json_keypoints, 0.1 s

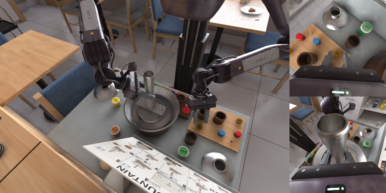R 466 12 969, -45 62 -64, 81 59 1, 39. L 407 235 824, 40 30 -86, 59 -81 0, 38. Base. Camera 802 230 1455, -49 -37 -79, -52 85 -8
{"right": {"points": [520.4, -62.5, 1045.6, 442.4, -5.3, 968.7, 490.3, 29.8, 969.0]}, "left": {"points": [358.3, 199.3, 928.1, 424.1, 211.6, 824.3, 389.6, 258.7, 824.5]}, "base": [0.0, 0.0, 0.000]}

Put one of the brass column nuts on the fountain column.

{"right": {"points": [520.6, -62.1, 1034.0, 446.7, -1.9, 957.2, 485.3, 26.6, 957.5]}, "left": {"points": [362.2, 203.9, 909.1, 428.0, 215.4, 805.2, 393.5, 262.5, 805.0]}}
